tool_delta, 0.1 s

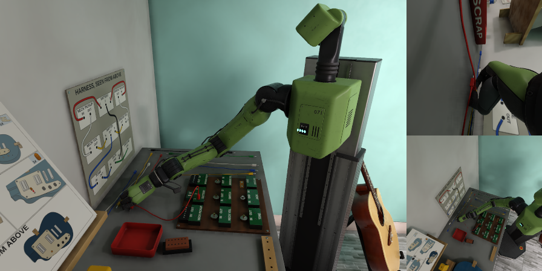R -303 607 805, -75 62 25, -39 -11 -91, 0, tips 17 35 106, 19 55 108, 6 44 70, -10 40 62. Base. Camera 1412, -1 38 92, 100 2 0

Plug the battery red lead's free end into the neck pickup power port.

R494501496500499500500t501505498i501495498m500500497r500500497 B500500500
